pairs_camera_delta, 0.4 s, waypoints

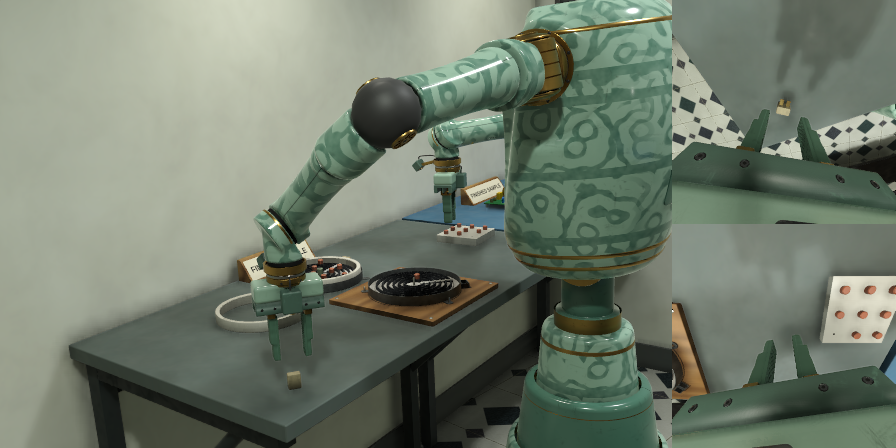R 294 -19 1927, 8 97 23, 39 -24 89, 24. L -72 206 1228, 6 97 24, 97 -12 22, 40. Base. Camera 551, -7 -97 -23

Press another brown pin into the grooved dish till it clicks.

R: position x=+33 y=-6 z=+81 rotation rx=+0.2 ry=+0.0 rz=-0.1 | L: position x=+0 y=+0 z=+0 | base forward=+0 left=+0 turn_left=+0.0
